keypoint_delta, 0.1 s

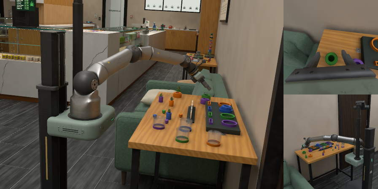R 439 405 1873, 71 71 5, 8 0 -100, 72. Base. Camera 488, 1 25 97, 100 -6 0

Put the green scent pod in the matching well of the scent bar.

R500507500 B500500500
